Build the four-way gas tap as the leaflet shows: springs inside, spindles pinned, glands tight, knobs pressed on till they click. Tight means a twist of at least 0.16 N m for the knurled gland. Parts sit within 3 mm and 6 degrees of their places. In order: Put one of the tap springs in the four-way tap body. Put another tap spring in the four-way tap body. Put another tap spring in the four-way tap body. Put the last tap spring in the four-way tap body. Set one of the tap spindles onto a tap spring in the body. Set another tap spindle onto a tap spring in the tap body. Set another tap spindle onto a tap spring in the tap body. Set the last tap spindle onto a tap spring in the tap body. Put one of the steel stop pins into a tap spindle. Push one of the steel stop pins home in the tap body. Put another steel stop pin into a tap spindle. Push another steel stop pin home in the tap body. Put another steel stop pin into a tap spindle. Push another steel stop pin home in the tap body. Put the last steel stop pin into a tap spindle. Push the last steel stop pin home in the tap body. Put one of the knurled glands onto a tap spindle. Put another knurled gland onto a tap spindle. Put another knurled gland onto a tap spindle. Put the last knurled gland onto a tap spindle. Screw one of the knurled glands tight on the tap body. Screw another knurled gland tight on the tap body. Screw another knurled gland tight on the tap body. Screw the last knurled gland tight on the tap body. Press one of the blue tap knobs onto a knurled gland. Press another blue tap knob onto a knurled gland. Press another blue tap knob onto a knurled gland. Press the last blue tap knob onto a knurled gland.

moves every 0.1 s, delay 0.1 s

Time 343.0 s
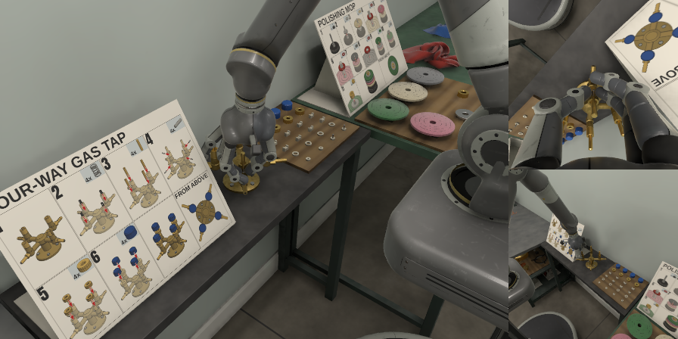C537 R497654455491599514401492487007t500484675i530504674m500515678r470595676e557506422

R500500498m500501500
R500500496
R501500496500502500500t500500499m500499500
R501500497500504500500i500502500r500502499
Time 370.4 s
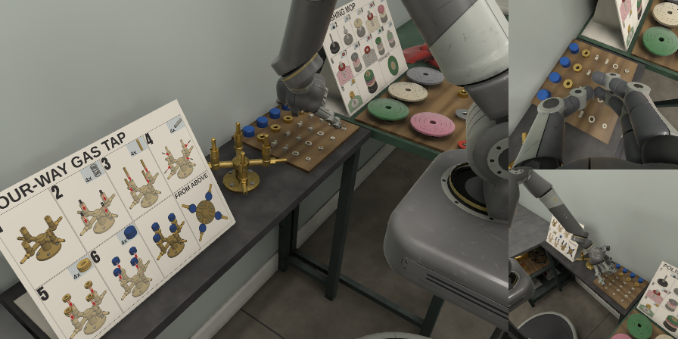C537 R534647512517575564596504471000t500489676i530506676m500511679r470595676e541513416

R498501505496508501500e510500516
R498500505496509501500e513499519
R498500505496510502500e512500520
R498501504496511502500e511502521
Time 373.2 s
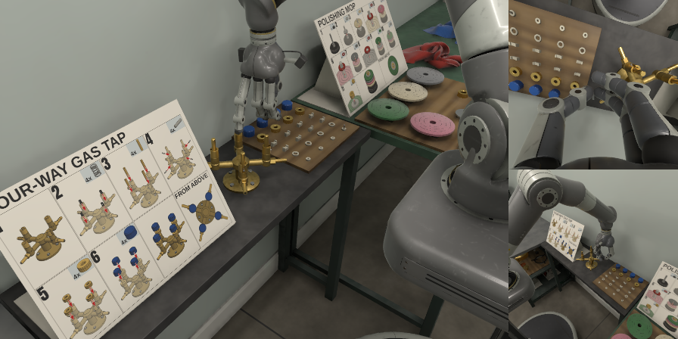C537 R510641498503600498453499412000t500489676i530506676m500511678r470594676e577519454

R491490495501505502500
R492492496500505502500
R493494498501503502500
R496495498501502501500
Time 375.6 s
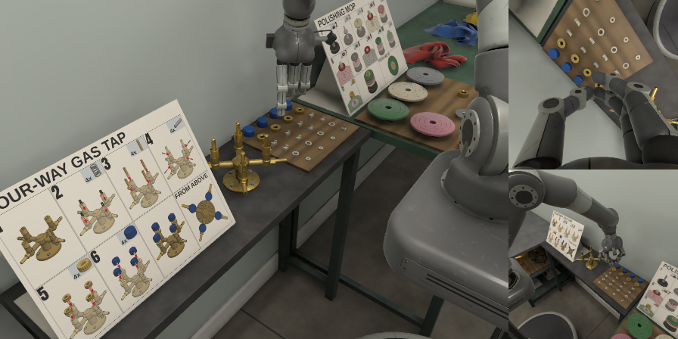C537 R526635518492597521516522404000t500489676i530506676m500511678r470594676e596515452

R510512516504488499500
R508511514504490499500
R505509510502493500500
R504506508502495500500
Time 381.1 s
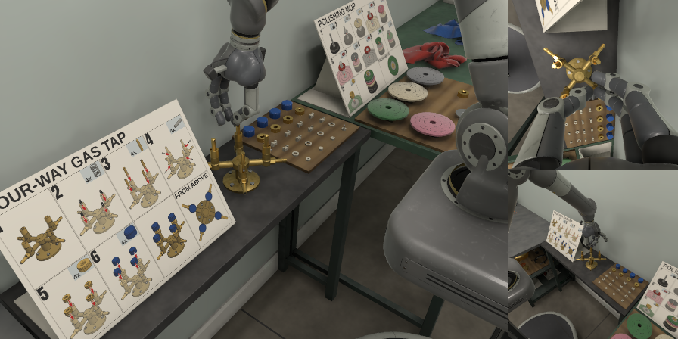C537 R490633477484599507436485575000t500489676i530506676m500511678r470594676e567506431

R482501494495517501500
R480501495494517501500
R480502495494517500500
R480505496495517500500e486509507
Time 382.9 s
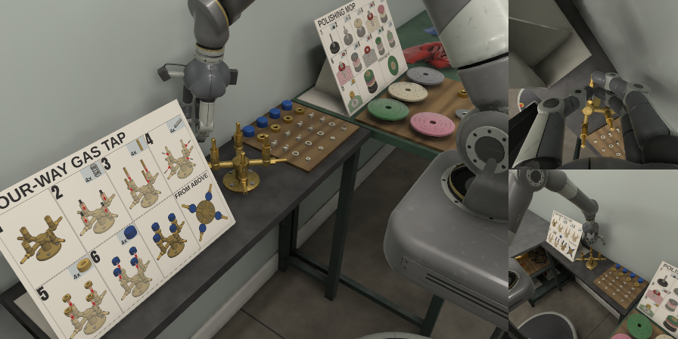C537 R473640472484599498478499598000t500489676i530506676m500511678r470594676e555514436

R500504500500500499500
R500505499
R500506499
R500506499500501499500
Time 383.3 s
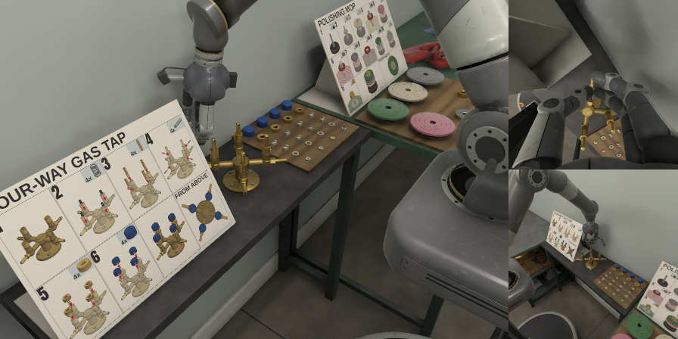C537 R473642472485599498478499598000t500489676i530506676m500511678r470594676e554515436

R500506500
R500505500
R500505500501500499500
R500505499
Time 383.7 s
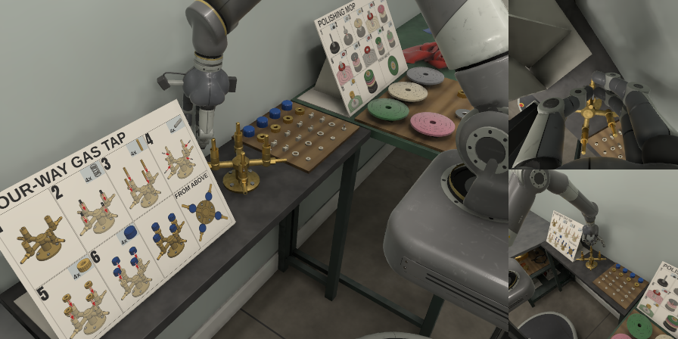C537 R473645472487599498479499598000t500489676i530506676m500511678r470594676e552517437

R499505499500500499500
R500506500500500498500
R500506500500501498500
R500505500501501498500
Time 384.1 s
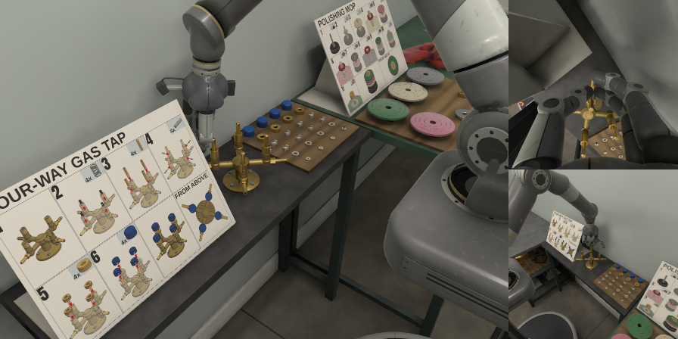C537 R473647472489599498479499598000t500489676i530506676m500511678r470594676e550518437

R500505500501500498500
R500505499500500498500
R500505500500501498500
R500505500501501497500
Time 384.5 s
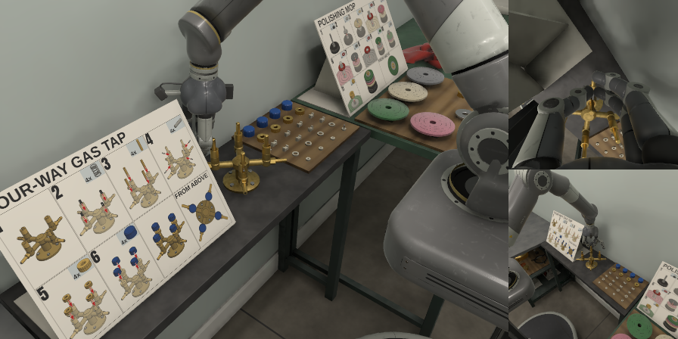C537 R473650472492600499480499598000t500489676i530506676m500511678r470594676e547520437

R500505500501501497500
R500505499501501496500
R500505499501501496500
R499504499501501496500
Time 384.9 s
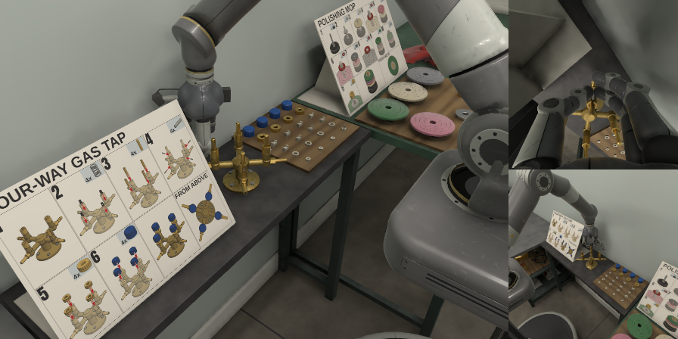C537 R473652472498600501482499598000t500489676i530506676m500511678r470594676e544522436

R500504499500501497500
R500503500500500498500
R500501500
hold
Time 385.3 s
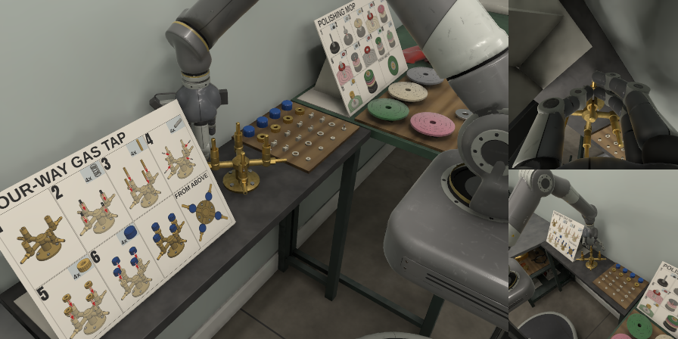C537 R473653472501600501482500598000t500489676i530506676m500511678r470594676e541523435

hold
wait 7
R501501500
hold
R501501500
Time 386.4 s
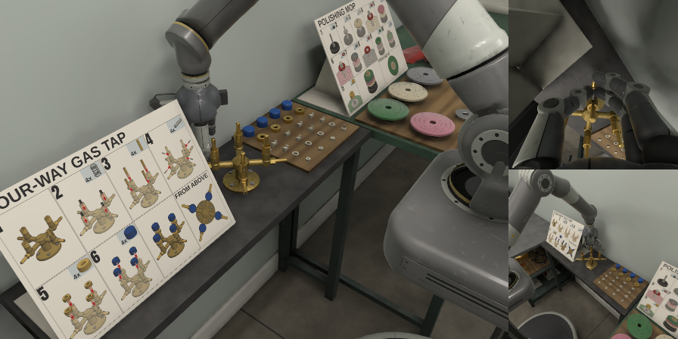C537 R473654471501600501482499598000t500489676i530506676m500511678r470594676e541523435

R501501500
R501501500
R501501500
R502500500
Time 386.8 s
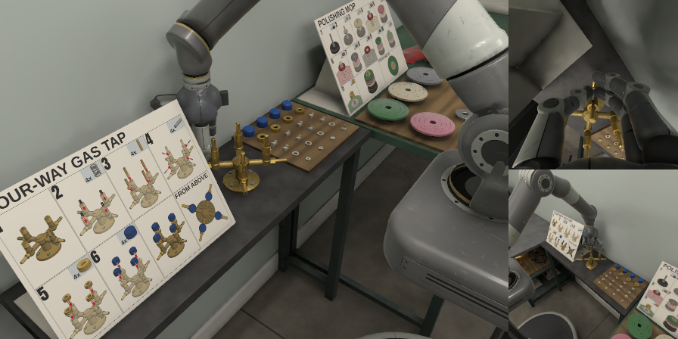C537 R473654471501600501482499598000t500489676i530506676m500511678r470594676e542523435

R502500500
R502500500
hold
hold
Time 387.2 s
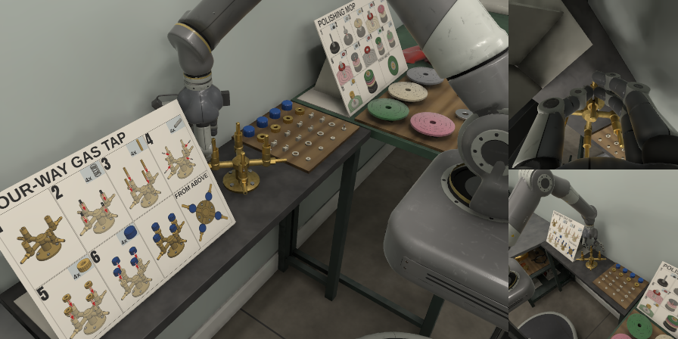C537 R474654472501600501482499598000t500489676i530506676m500511678r470594676e542523435

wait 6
R501499500
R501499501
R501499501
R502500500
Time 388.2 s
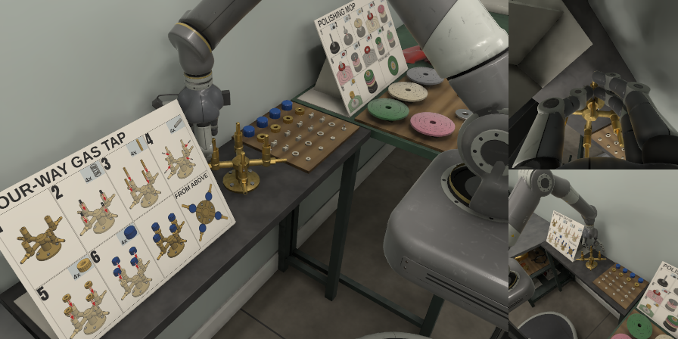C537 R474654472501600501482499598000t500489676i530506676m500511678r470594676e542523435

R502500500
hold
R502500501
hold
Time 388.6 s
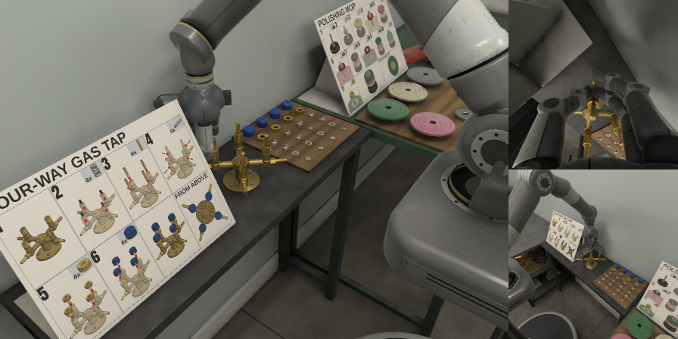C537 R475654472501600501482499598000t500489676i530506676m500511678r470594676e543522435

R502499500
R503499500
hold
R500500500
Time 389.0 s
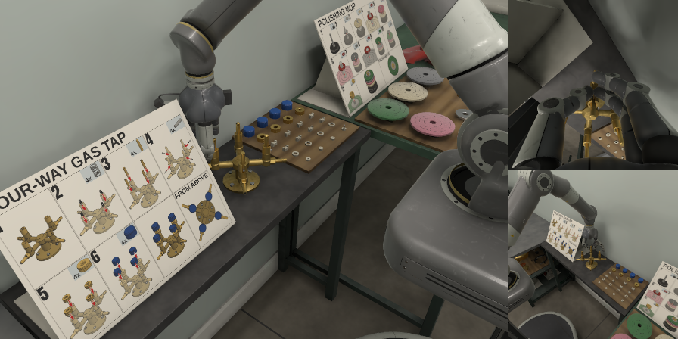C537 R475654472501600501482499598000t500489676i530506676m500511678r470594676e543522435

hold
hold
hold
hold
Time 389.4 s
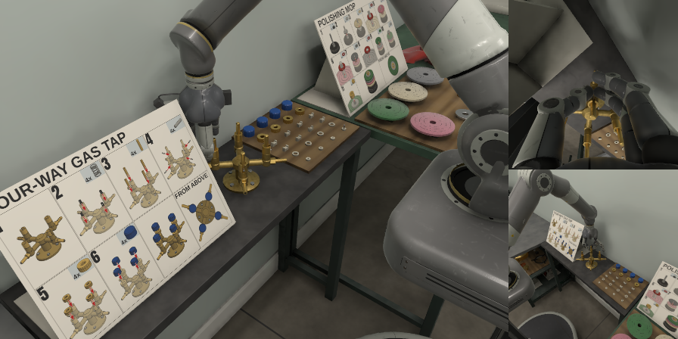C537 R475654472501600501482499598000t500489676i530506676m500511678r470594676e543522435

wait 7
R501501501
hold
hold
R501500500
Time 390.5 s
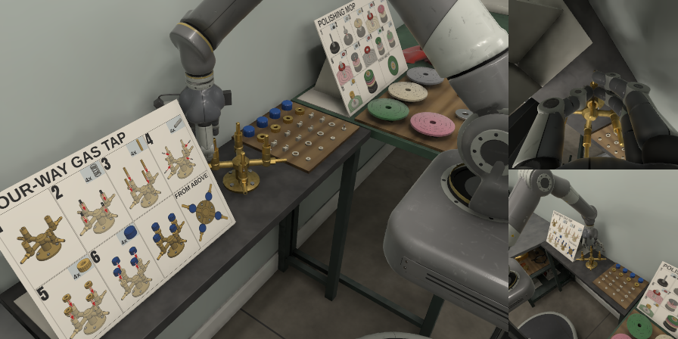C537 R475654472501600501482499598000t500489676i530506676m500511678r470594676e542522435

hold
hold
R502500500
hold
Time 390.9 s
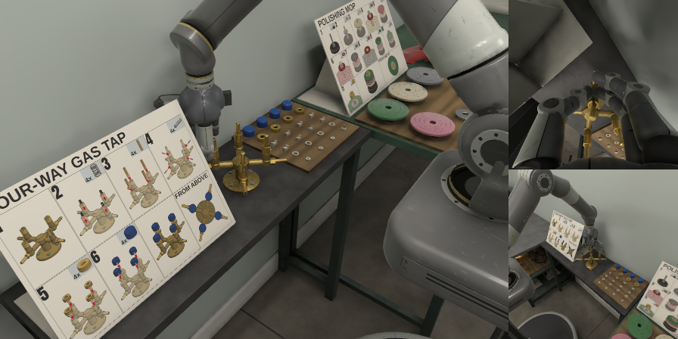C537 R475654472501600501482499598000t500489676i530506676m500511678r470594676e543522435

R503500501
hold
R500500500
hold
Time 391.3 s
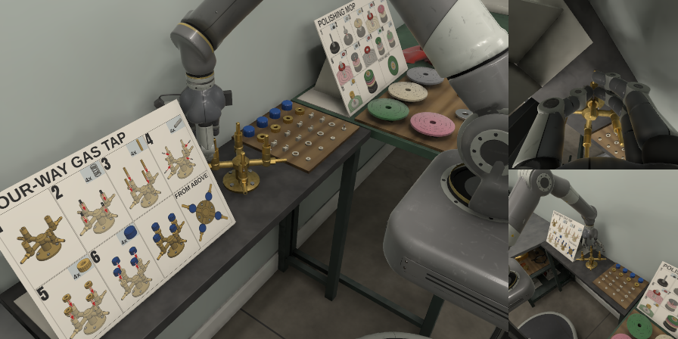C537 R475654472501600501482499598000t500489676i530506676m500511678r470594676e542522435

hold
hold
hold
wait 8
R499499500
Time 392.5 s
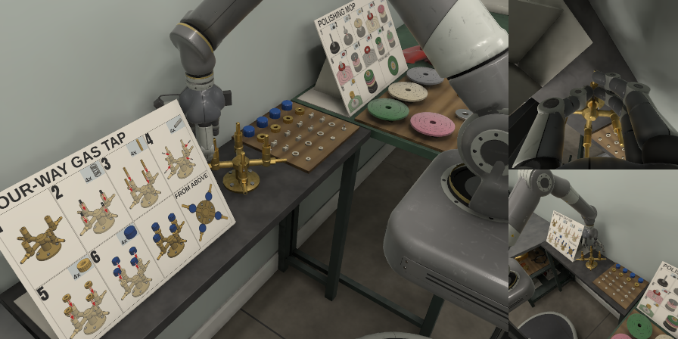C537 R475654472501600501482499598000t500489676i530506676m500511678r470594676e542522435

R499499501500502500500
R499500501500503500500
hold
hold
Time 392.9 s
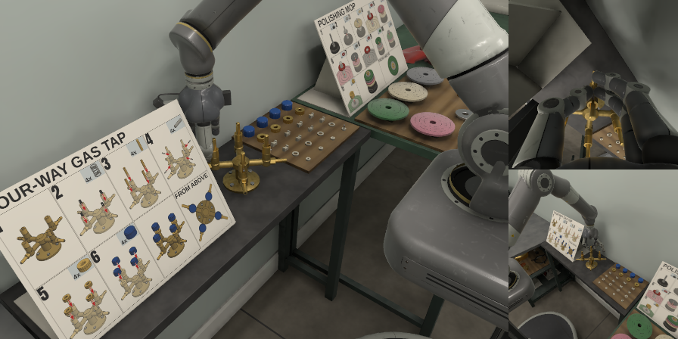C537 R475654472501600501485499599000t500489676i530506676m500511678r470594676e542523435

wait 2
R501499501
hold
R502500500
hold
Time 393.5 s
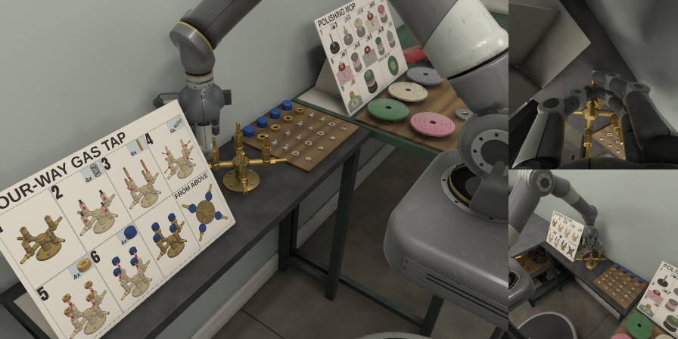C537 R475654472501600501485499599000t500489676i530506676m500511678r470594676e542522435

R502500500
hold
R502500501
R500500500
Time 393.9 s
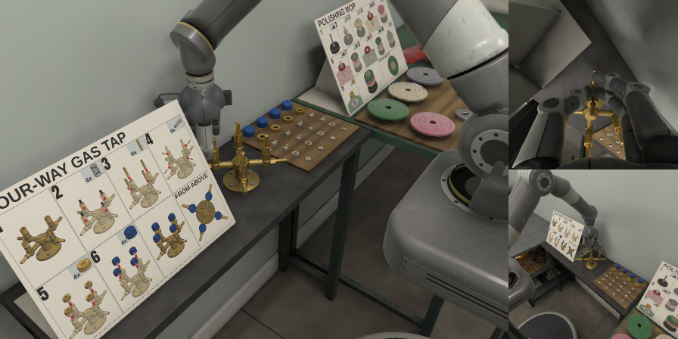C537 R475654472501600501485499599000t500489676i530506676m500511678r470594676e542522435

R500500500
hold
hold
hold
hold
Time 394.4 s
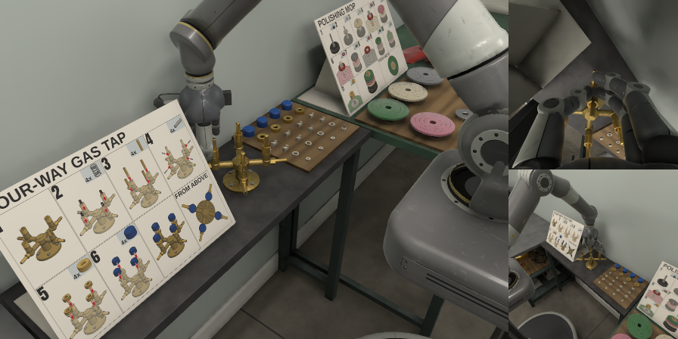C537 R475654472501600501485499599000t500489676i530506676m500511678r470594676e542522435

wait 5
R500500500
R499500500
R498500500
hold
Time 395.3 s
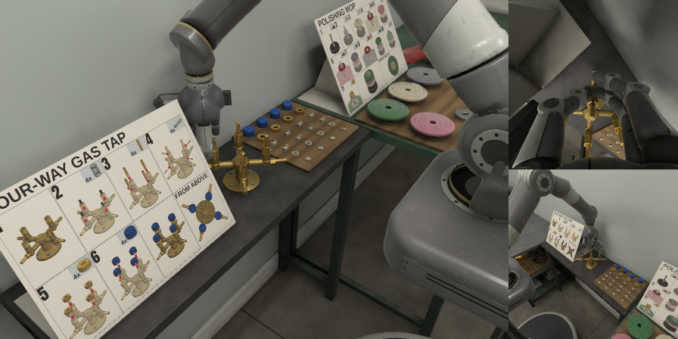C537 R475654472501600501485499599000t500488676i530506676m500511678r470594676e542523435

R500500499
hold
hold
R500500500
hold
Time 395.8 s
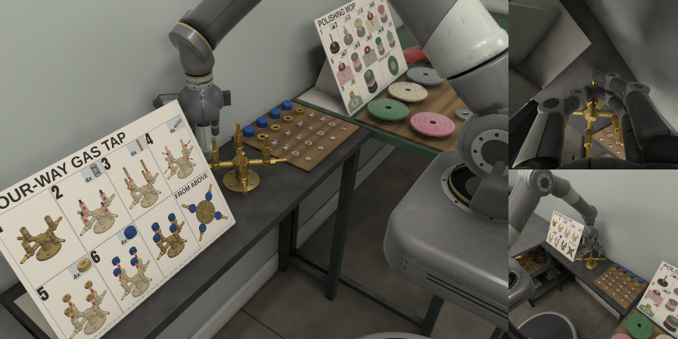C537 R475654472501600501485499599000t500489676i530506676m500511678r470594676e542523435

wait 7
R500501500
hold
R501500500
hold
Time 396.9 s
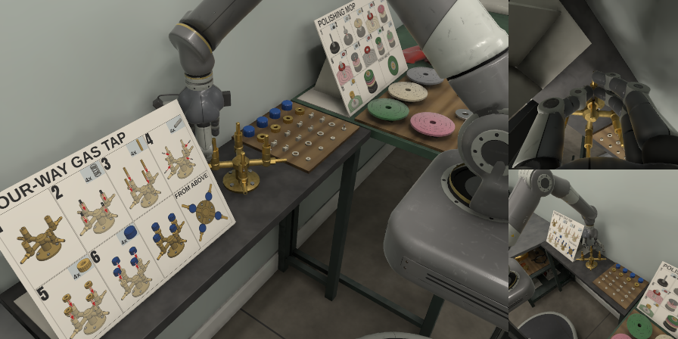C537 R475654472501600501485499599000t500489676i530506676m500511678r470594676e542523435

R501500500
R501500500
hold
R502500500
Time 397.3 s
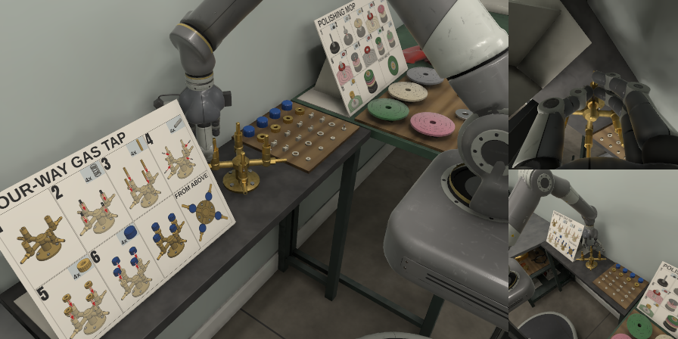C537 R475654472501600501485499599000t500489676i530506676m500511678r470594676e542523435

R502500500
R502500500
hold
R502500501
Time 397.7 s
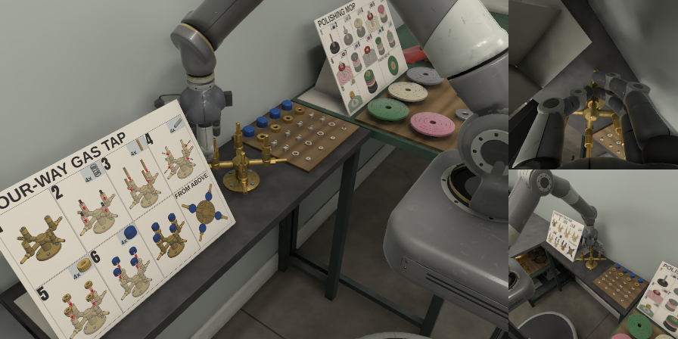C537 R476654472501600501485499599000t500489676i530506676m500511678r470594676e542522435

R503500501
R500500500
hold
hold
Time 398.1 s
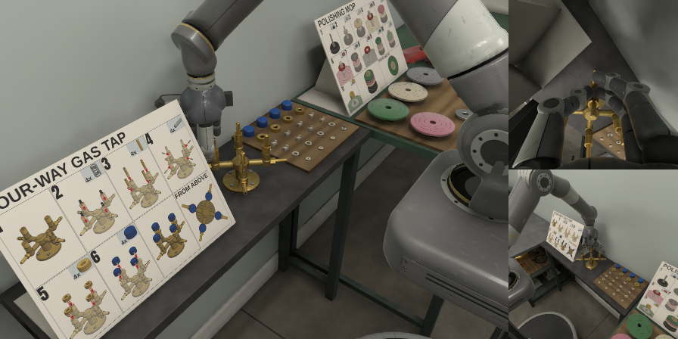C537 R476654472501600501485499599000t500489676i530506676m500511678r470594676e542522435

hold
hold
hold
hold
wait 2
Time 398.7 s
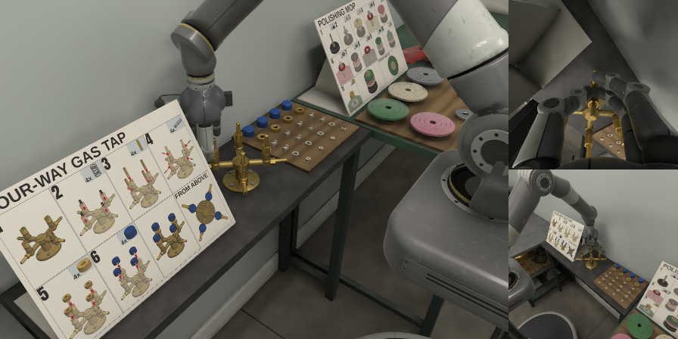C537 R476654472501600501485499599000t500489676i530506676m500511678r470594676e542522435

hold
hold
hold
R501499500t500508497i500497499m500487494r500502500
Rt500510496i500495498m500485493r500501500
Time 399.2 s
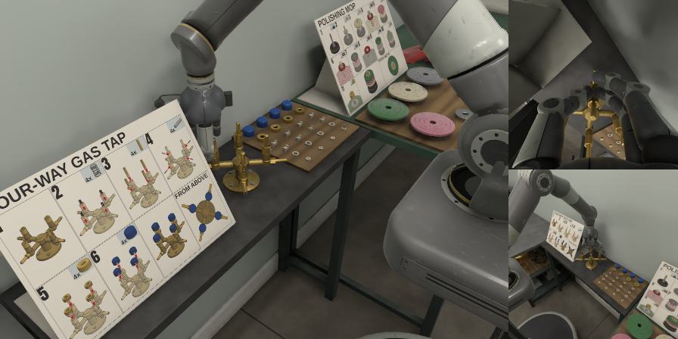C537 R476654472501600501485499599000t500489676i530506676m500511678r470594676e542522435

hold
R502500501t500510496
Rr500499500
hold
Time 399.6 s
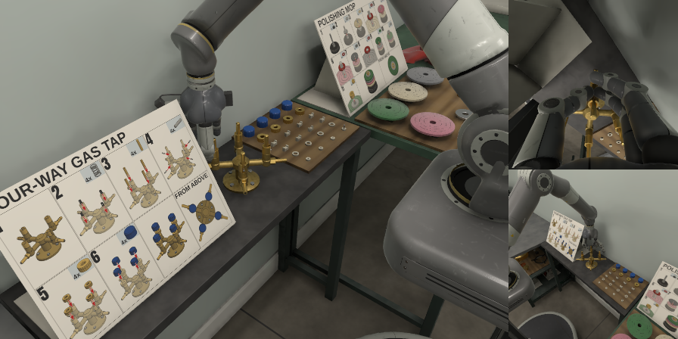C537 R476654472501600501485499599000t500489675i530501674m500510678r470595676e543522435

R503500501
hold
R504499500
hold
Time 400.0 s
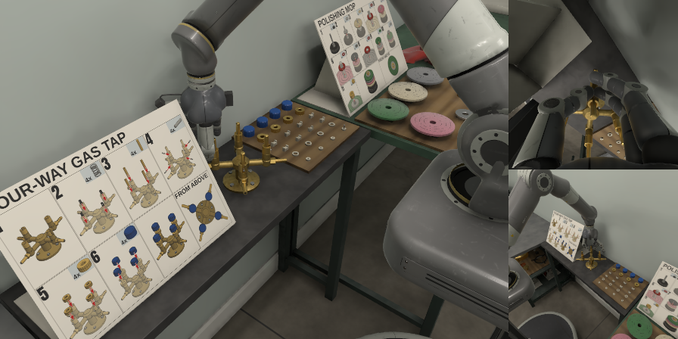C537 R476654472501600501485499599000t500489675i530501674m500510678r470594676e543522435

R504500501
R505500501
R505500501
hold
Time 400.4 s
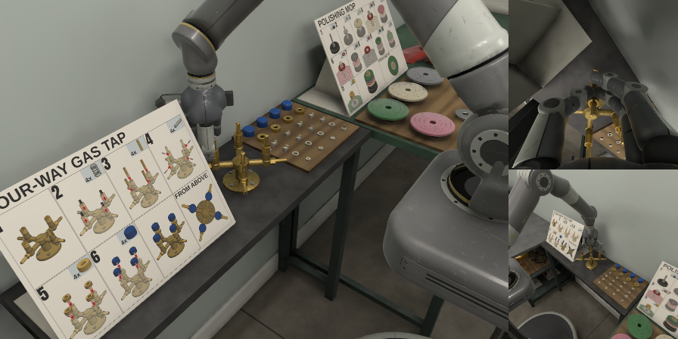C537 R476654472501600501484499599000t500489675i530501674m500510678r470594676e543522435

R506501501
hold
hold
hold
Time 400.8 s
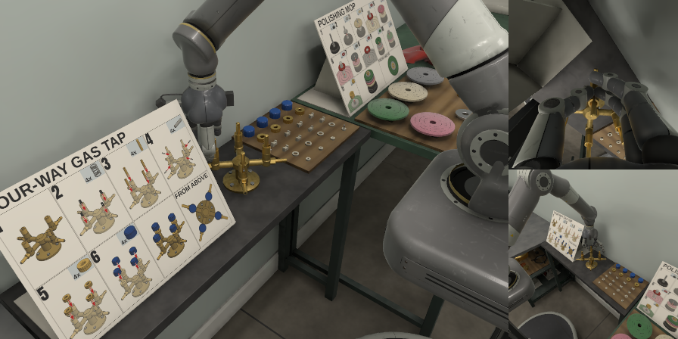C537 R476654472501600501484499599000t500490675i530501674m500510678r470594676e543522435

hold
hold
hold
hold
R504500502
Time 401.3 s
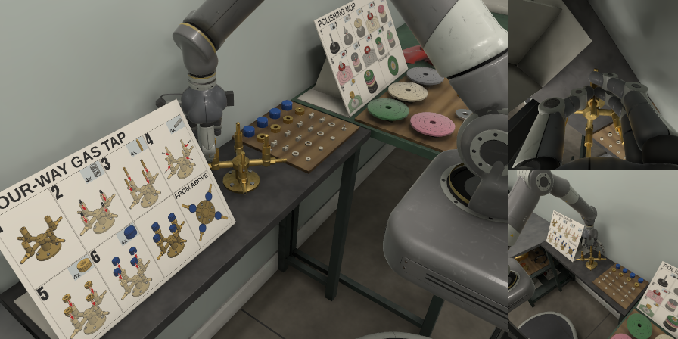C537 R476654472501600501484499599000t500490675i530501674m500510678r470594676e543522435

R503500502t500507497m500488495
R503501501t500502499m500496499
Rt500499500i500501500m500501500
Rt500498500i500502500m500502500
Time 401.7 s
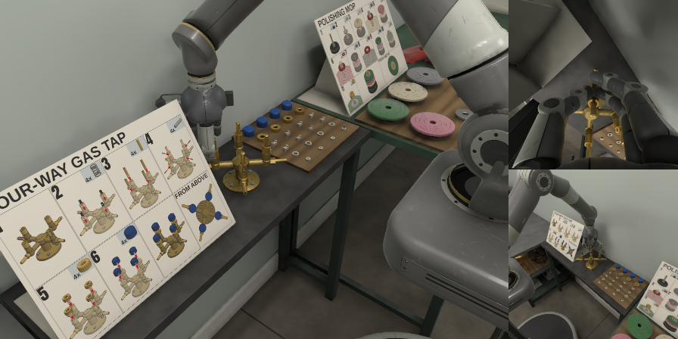C537 R476654472501600501485499599000t500489676i530501674m500511679r470594676e543522435

Rt500497500i500504501m500503500
Rt500496500i500505501m500504500
R502500501i500504500m500504500
Rt500497500
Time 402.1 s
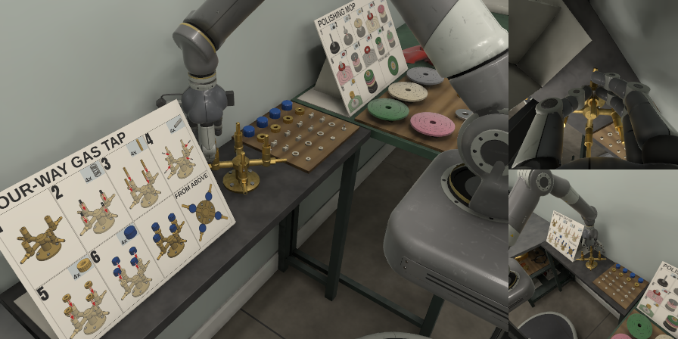C537 R476654472501600501485499599007t500485676i530506675m500515679r470594676e543522435

Rt500498499m500502499
Rt500499499m500500499
Rt500500499m500499500
R498500500
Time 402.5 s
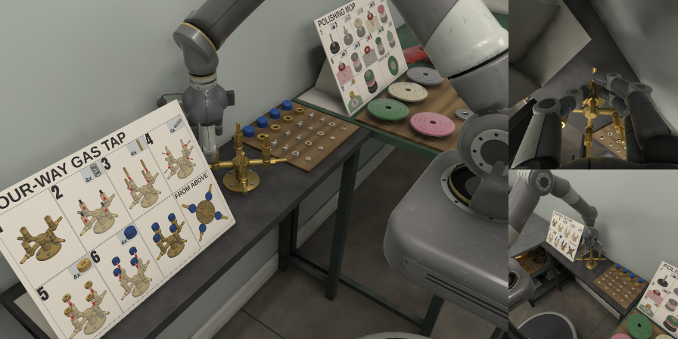C537 R477654472501600501485499599010t500482675i530507674m500516678r470594676e543522435

R496500499i500507504m500500501r500530481
R496500500499501501500t500500501i500508504m500499500r500529482
R497499500497501503500r500521486
R498499501496502504500i500504501r500509492
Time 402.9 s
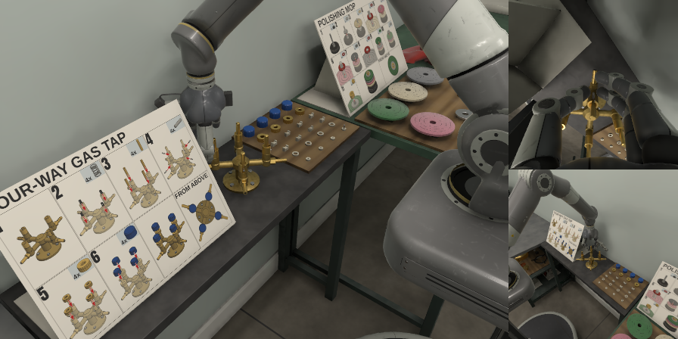C537 R475654472499600499486501599010t500482676i530513678m500516678r470621660e543523436

R498499501495502505500
R496500500494502506500
R497500500494503506500t500501500i500499500m500499500r500502499
R498499499494502506500t500505499i500496499m500496499r500499501
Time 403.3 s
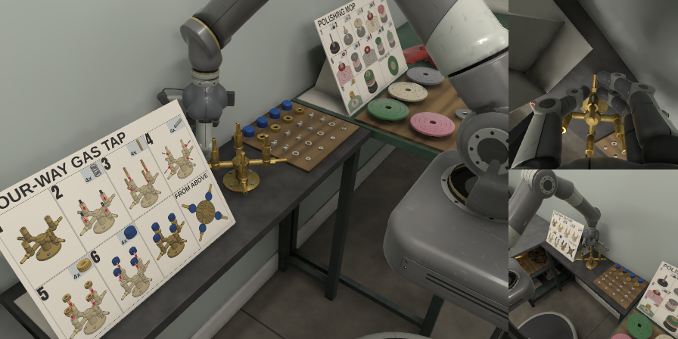C537 R474654472491599491489508599009t500482676i530515678m500515678r470625656e547523441

R499499497495501505500t500504500i500496500m500496500r500500501
R500500497496500504500t500505500i500495500m500495500
R500500497496500503500t500505500i500496500m500496500
R501500498496500502500t500505500i500495500m500495500
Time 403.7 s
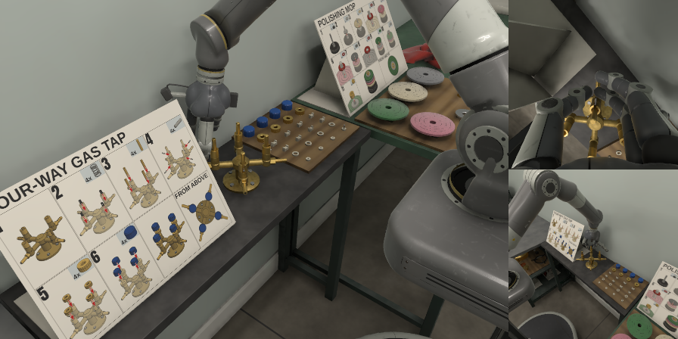C537 R473654471485598484489514598000t500487676i530510678m500510678r470625657e551524445

R500499498t500503499i500498499m500497499r500499501
R500500499t500508497i500494498m500493498r500495504
R500500499t500513494i500491496m500489495r500493506
Rt500513494i500491496m500488495r500493506
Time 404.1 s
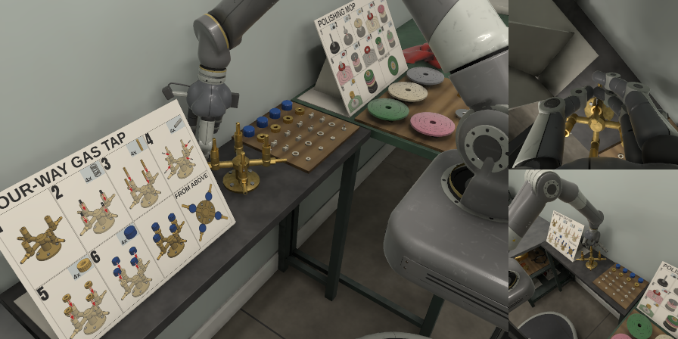C537 R473654470484597482489516598000t500491675i530504676m500509678r470621660e551524446

Rt500512494r500492506
Ri500497499r500492506
Rr500492506
Rr500492505
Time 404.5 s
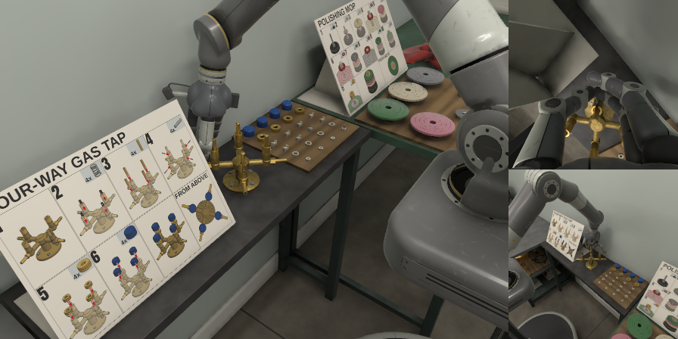C537 R473654470484597482489516598000t500492675i530498674m500510678r470612667e551524446

Rr500492505
Rt500511495r500494504
Rr500493504
hold
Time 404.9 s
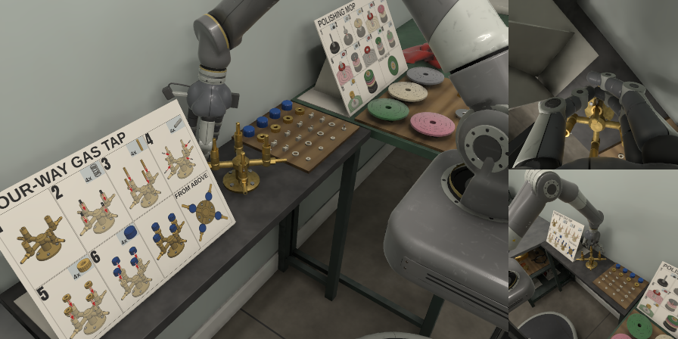C537 R473654470484597482489516598000t500492675i530498674m500510678r470604672e551524446

Rr500498501
R501500499r500498501
R501499498r500498501
R501499499
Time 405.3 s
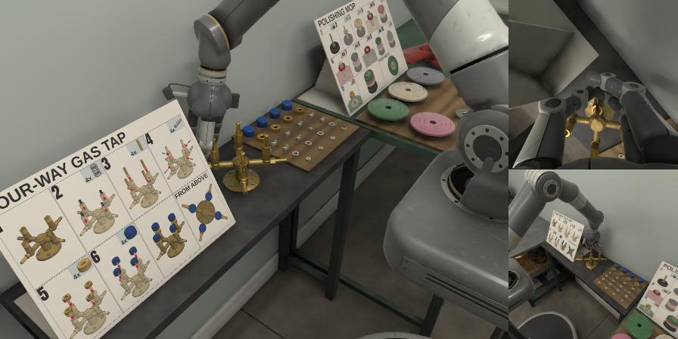C537 R473654470484597482489516598000t500492675i530498674m500510678r470600674e552524446

R502500500
R502500500r500498500
R502500500
R503500500r500498501
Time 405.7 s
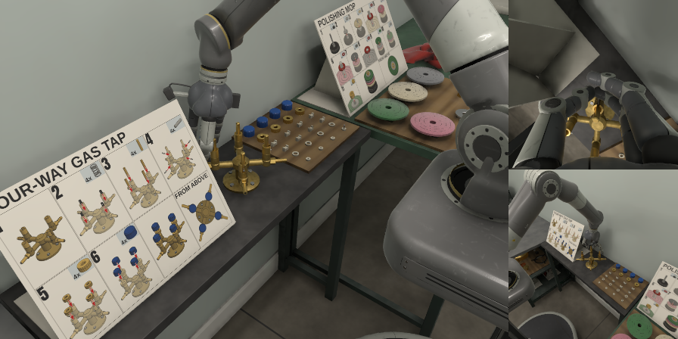C537 R474654470484597482489516598000t500492675i530498674m500510678r470597675e552523446

R503500501r500497501
R504500501t500511495
hold
R505500501
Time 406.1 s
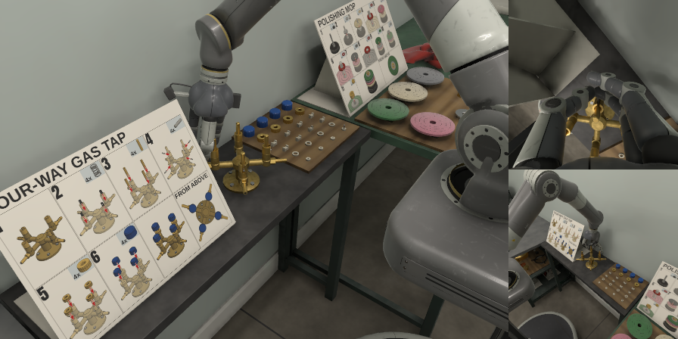C537 R474654470484597482488516598000t500493675i530498674m500510679r470594676e552523446

hold
R506500501
hold
R507499501
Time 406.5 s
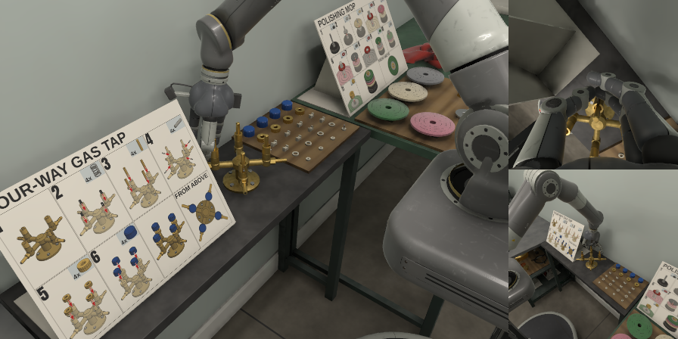C537 R474654470484597482488516598000t500493675i530498674m500511679r470594676e553523446

Rr500501500
R508500501
Rt500509496r500502499
R508499501
